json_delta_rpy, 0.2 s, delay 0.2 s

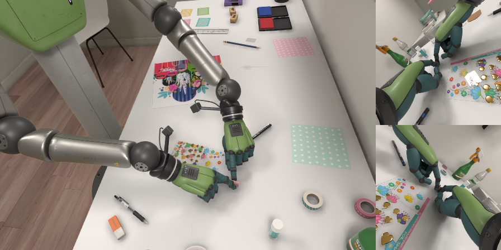R 671 -81 -6, 24 10 -97, 90 36 26, 0, tips 33 78 94, 29 109 122, 5 40 64, -10 38 59, -22 37 55. L 686 24 -6, 17 -20 -97, -64 72 -26, 0, tips 33 -78 94, 29 -110 120, 6 -40 64, -10 -38 59, -22 -38 55. Camera 858 -326 621, -46 49 -74, 81 57 -12

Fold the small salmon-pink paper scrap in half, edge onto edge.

{"right": {"position": {"x": 1.3, "y": -3.6, "z": -0.9}, "index": {"index_x": -0.4, "index_y": 1.7, "index_z": 0.3}}, "left": {"position": {"x": -1.3, "y": 3.6, "z": 0.6}, "index": {"index_x": 0.0, "index_y": 0.7, "index_z": 1.3}}}
